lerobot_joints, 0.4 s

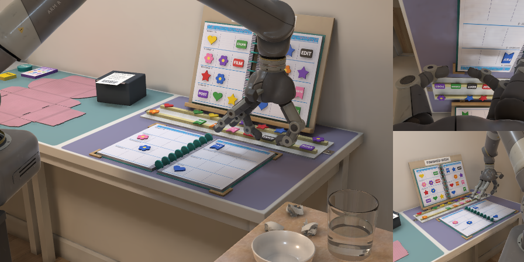R joints 51 45 -13 78 -8 71 -151, 395 -555 52, 0 2 -100, 42 91 2, 38, tips 0 -32 158, 30 125 156, 0 30 160, -30 122 160. Torso joints 723. Base. Camera -916 -667 589, 91 20 -36, 21 -98 -2
{"j1.pos": 51.0, "j2.pos": 44.6, "j3.pos": -13.0, "j4.pos": 77.5, "j5.pos": -8.1, "j6.pos": 70.9, "j7.pos": -151.1, "grip.pos": 25, "thumb_x.pos": 0.0, "thumb_y.pos": -31.8, "thumb_z.pos": 158.2, "index_x.pos": 30.3, "index_y.pos": 125.0, "index_z.pos": 156.5, "middle_x.pos": 0.0, "middle_y.pos": 29.8, "middle_z.pos": 160.4, "ring_x.pos": -30.3, "ring_y.pos": 121.6, "ring_z.pos": 159.9, "t1.pos": 723.0, "forward.pos": 0.0, "left.pos": 0.0, "turn_left.pos": 0.0}

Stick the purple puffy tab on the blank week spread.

{"j1.pos": 53.6, "j2.pos": 58.6, "j3.pos": -12.4, "j4.pos": 51.6, "j5.pos": -12.4, "j6.pos": 84.8, "j7.pos": -154.5, "grip.pos": 25, "thumb_x.pos": 0.0, "thumb_y.pos": -31.9, "thumb_z.pos": 158.3, "index_x.pos": 30.3, "index_y.pos": 125.1, "index_z.pos": 156.3, "middle_x.pos": 0.0, "middle_y.pos": 30.1, "middle_z.pos": 161.0, "ring_x.pos": -30.3, "ring_y.pos": 124.2, "ring_z.pos": 157.0, "t1.pos": 723.0, "forward.pos": -0.2, "left.pos": 0.0, "turn_left.pos": 0.0}
